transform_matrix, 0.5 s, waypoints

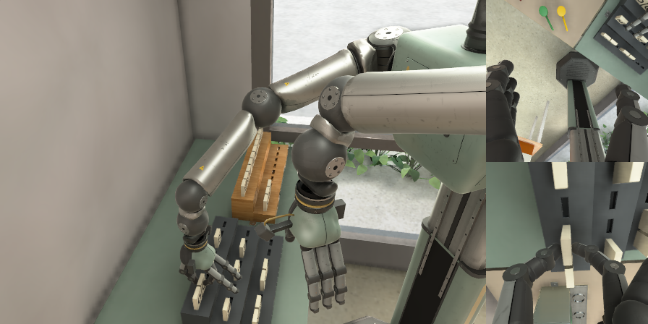R 630 -136 903, 0 -1 -100, -87 49 -1, 10, tips 0 -15 144, 23 102 129, 0 13 147, -23 103 129. L 478 166 1250, 0 0 -100, 0 -100 0, 126, tips 0 76 145, 23 -74 147, 0 -74 147, -23 -74 147. Base. Camera 712 567 1796, -24 -78 -58, -95 31 -2
right matrix: -0.486 -0.874 0.000 0.630 -0.874 0.486 -0.015 -0.136 0.013 -0.007 -1.000 0.903; gripper: 0.010; thumb: 0.000 -0.015 0.144; index: 0.023 0.102 0.129; middle: 0.000 0.013 0.147; ring: -0.023 0.103 0.129
left matrix: 1.000 0.000 -0.002 0.478 0.000 -1.000 0.000 0.166 -0.002 0.000 -1.000 1.250; gripper: 0.126; thumb: 0.000 0.076 0.145; index: 0.023 -0.074 0.147; middle: 0.000 -0.074 0.147; ring: -0.023 -0.074 0.147
base: 0.000 0.000 0.000

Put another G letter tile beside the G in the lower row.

right matrix: -0.484 -0.875 0.007 0.630 -0.875 0.484 -0.015 -0.136 0.010 -0.013 -1.000 0.928; gripper: 0.000; thumb: 0.000 -0.001 0.139; index: 0.023 0.095 0.135; middle: 0.000 -0.009 0.136; ring: -0.023 0.095 0.135
left matrix: 1.000 -0.001 -0.001 0.478 -0.001 -1.000 0.000 0.165 -0.001 0.000 -1.000 1.250
